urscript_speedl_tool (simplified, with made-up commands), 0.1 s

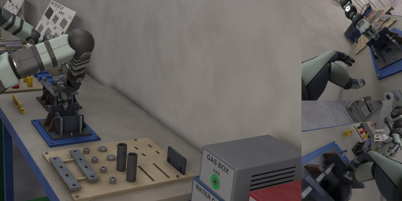R -305 687 1834, 2 100 6, -51 -5 86, 3, tips 13 30 105, 20 46 105, 6 46 105, -8 37 47. L -327 625 2034, 26 94 -23, -70 35 63, 50, tips 13 -8 104, 20 -70 105, 5 -71 106, -8 -34 55. Base. Camera 1645, 2 33 94, 100 -7 0

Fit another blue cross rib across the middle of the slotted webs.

right: speedl(in_tool([0.000, 0.000, 0.000, 0.00, 0.00, 0.00]), a=5)
right: rq_move(255)
right: set_thumb([0.000, 0.000, 0.000])
right: set_index([0.000, 0.000, 0.000])
right: set_middle([0.000, 0.000, 0.000])
right: set_ring([0.000, 0.000, 0.000])
left: speedl(in_tool([0.000, 0.000, 0.000, 0.00, 0.00, 0.00]), a=5)
left: rq_move(97)
left: set_thumb([0.000, 0.000, 0.000])
left: set_index([0.000, 0.000, 0.000])
left: set_middle([0.000, 0.000, 0.000])
left: set_ring([0.000, 0.000, 0.000])
set_base([0.000, 0.000, 0.00])
